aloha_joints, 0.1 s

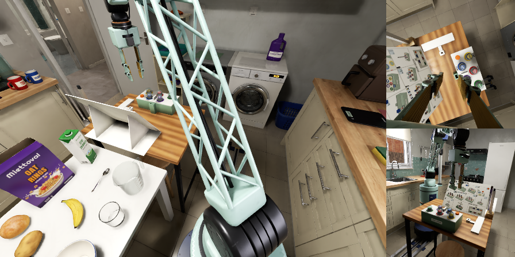R joints 13 37 73 0 69 -10, 893 -208 276, 0 0 -100, -7 -100 0, 51. Torso joints 85. Base. Camera 39 152 659, 52 -51 -69, -70 -71 0
[0.235, 0.654, 1.283, -0.004, 1.201, -0.167, 0.29, 0.085, 0.000, 0.000, 0.000]

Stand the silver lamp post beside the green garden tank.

[0.166, 0.679, 1.184, 0.001, 1.282, 0.076, 0.29, 0.085, 0.000, 0.000, 0.000]
